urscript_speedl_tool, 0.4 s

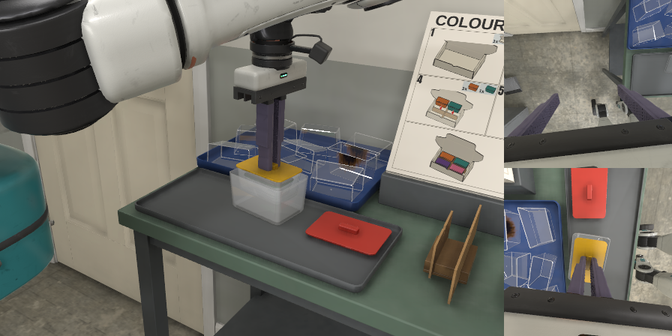R 32 342 784, 0 100 -1, -66 -1 -75, 11. L -309 206 976, 0 100 0, 89 0 -46, 128. Base. Camera 439, 0 41 91, 100 -1 0

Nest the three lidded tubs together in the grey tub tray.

speedl(in_tool([-0.001, 0.000, 0.058, 0.02, 0.00, 0.00]), a=5) # right
rq_move(207) # right
speedl(in_tool([0.000, 0.000, 0.000, 0.00, 0.00, 0.00]), a=5) # left
rq_move(0) # left
set_base([0.000, 0.000, 0.000])
